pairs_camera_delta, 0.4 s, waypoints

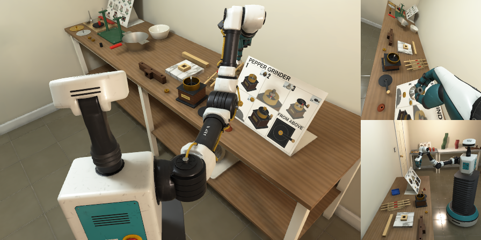R 237 -264 1113, 7 76 65, -6 -65 76, 10, tips 15 35 124, 24 60 125, 6 59 124, -10 43 56, -22 42 51. Base. Camera 909, -7 -76 -65

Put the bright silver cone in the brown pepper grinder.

position x=+1 y=+1 z=-1 grip=-10 thumb thumb_x=+1 thumb_y=+9 thumb_z=-3 index index_x=-1 index_y=-6 index_z=-2 middle middle_x=+1 middle_y=-3 middle_z=-1 ring ring_x=+0 ring_y=+0 ring_z=+0 little little_x=+1 little_y=-1 little_z=+1 | base forward=+84 left=+94 turn_left=-6.9
